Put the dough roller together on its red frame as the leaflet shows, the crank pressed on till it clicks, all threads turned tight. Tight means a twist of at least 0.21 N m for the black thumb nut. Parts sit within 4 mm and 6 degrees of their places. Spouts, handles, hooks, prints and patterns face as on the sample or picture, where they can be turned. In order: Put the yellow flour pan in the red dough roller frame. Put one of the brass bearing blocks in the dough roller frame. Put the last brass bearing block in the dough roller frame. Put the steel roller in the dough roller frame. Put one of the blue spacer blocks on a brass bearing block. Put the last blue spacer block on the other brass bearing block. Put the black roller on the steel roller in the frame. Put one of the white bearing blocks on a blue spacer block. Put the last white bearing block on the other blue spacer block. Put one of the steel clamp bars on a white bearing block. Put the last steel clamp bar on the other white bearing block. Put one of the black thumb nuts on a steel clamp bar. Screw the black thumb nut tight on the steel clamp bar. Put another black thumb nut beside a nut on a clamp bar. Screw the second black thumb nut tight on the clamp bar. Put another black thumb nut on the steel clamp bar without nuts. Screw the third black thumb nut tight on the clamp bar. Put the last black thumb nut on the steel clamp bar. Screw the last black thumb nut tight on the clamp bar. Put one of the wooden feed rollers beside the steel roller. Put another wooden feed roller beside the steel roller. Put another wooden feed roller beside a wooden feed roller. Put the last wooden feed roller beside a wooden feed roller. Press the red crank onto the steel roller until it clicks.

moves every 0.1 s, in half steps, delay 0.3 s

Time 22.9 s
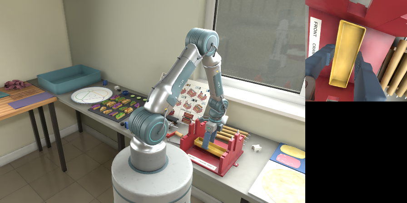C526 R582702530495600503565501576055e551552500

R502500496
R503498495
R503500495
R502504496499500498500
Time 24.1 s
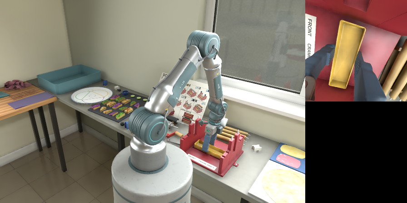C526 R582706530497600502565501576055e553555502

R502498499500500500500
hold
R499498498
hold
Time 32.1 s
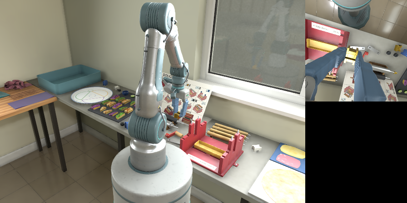C526 R535658536499600500425499566027e506526475

R597492453500500497500
R597494453
R597496453
R597498452
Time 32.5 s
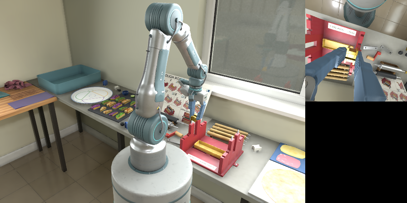C526 R556656526499600500425499566027e511527473

R597502452
R594506452
R587518456
R576530463
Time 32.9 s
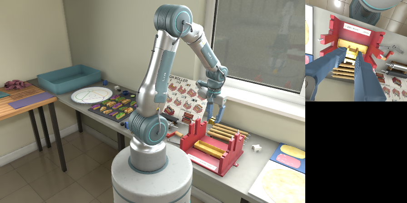C526 R577656516499600501425499566027e520528473

R557536471
R537536481
R518526490
R506514498
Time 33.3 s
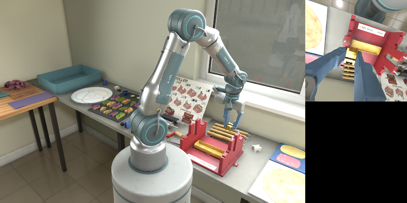C526 R595659507499600501425499566027e532532474

R500506500500498500500
hold
hold
R499498498
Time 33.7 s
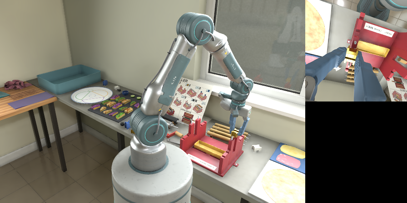C526 R601666505500600500425500566027e538535475

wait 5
R498498501
hold
R497496500
hold
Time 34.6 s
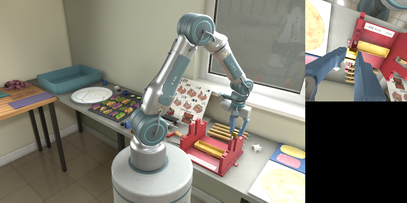C526 R601666505500600500424499565027e539535475

hold
R498496501
R500496503
R501502502
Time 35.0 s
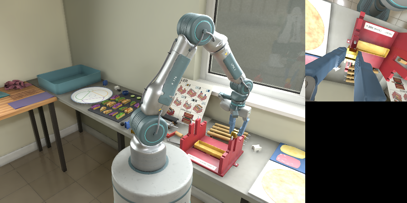C526 R601666505500600500424500565027e539535475

R500508500
R499512498
R497510500
R497504500
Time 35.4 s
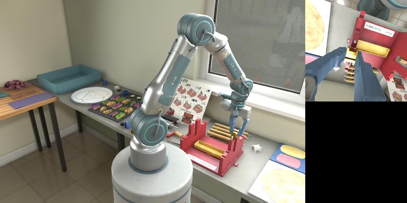C526 R601667506500600500424500565027e539536476

R499500498
hold
hold
R499502498
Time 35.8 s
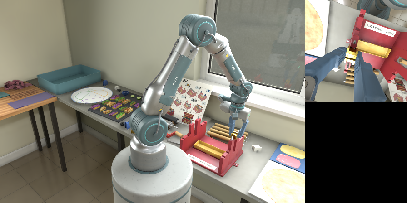C526 R601669506500600500424499565027e541537477

R499510498
R497522500
R497534500
R500546500
R500552500
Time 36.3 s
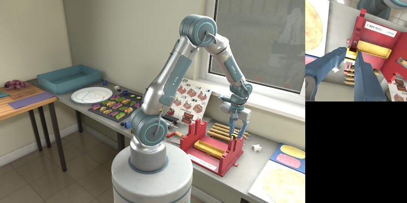C526 R601671505500600500424499565027e541537477

R500552500
R500550500
R500540500
R500528500500500500500
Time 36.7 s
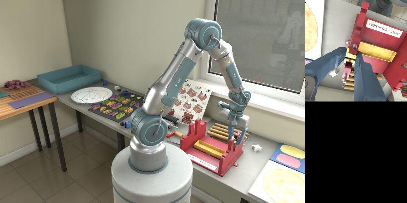C526 R601681505500600500424499565027e548541480

R498514501
R498506501500500500510
R498502501500500500507
R498498501
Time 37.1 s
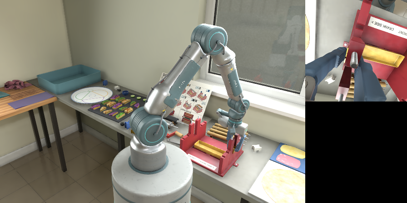C526 R601690505499600500424499565027e554546483

hold
R496496498
hold
hold
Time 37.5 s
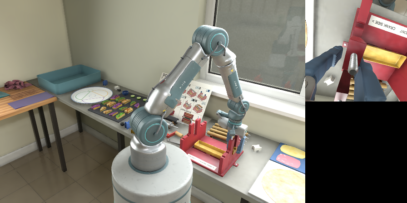C526 R601692506499600500424499565037e555547483

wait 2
R499490498
R499478498
R499456498
R497436500
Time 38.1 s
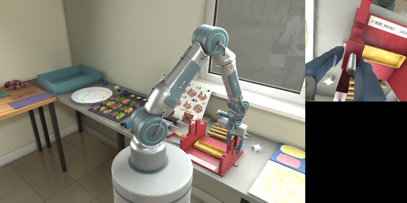C526 R601691506499600500424499565034e554547483

R496414501
R491402502
R477404507500498500500
R461416515
